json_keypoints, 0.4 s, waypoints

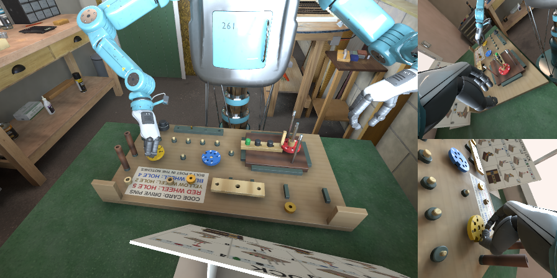R 502 -256 840, 26 -19 -95, 82 56 11, 0, tips 18 36 106, 19 54 108, 6 43 73. L 460 322 981, 0 0 -100, -20 98 0, 26, tips 15 -26 124, 24 -68 126, 6 -68 125. Base. Camera 925 5 1306, -74 -12 -66, -14 99 -3
{"right": {"points": [471.4, -232.6, 953.6, 494.2, -261.4, 839.0, 510.6, -250.1, 841.1], "thumb": [17.9, 36.3, 106.3], "index": [18.8, 54.2, 107.9], "middle": [6.5, 43.4, 72.6]}, "left": {"points": [459.1, 321.9, 1101.2, 454.9, 345.0, 981.2, 464.3, 299.6, 981.1], "thumb": [15.0, -26.5, 123.9], "index": [23.6, -68.0, 125.7], "middle": [6.2, -67.7, 125.3]}, "base": [0.0, 0.0, 0.000]}

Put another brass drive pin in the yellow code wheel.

{"right": {"points": [471.1, -232.4, 957.5, 494.0, -261.2, 842.8, 510.4, -249.9, 845.0], "thumb": [18.4, 36.4, 105.9], "index": [18.9, 52.8, 107.3], "middle": [6.4, 44.0, 72.3]}, "left": {"points": [459.1, 321.9, 1101.2, 454.9, 345.3, 981.2, 464.4, 299.3, 981.1], "thumb": [14.6, -26.1, 123.9], "index": [23.6, -67.9, 125.7], "middle": [6.2, -67.5, 125.4]}, "base": [-0.1, -0.2, 0.000]}
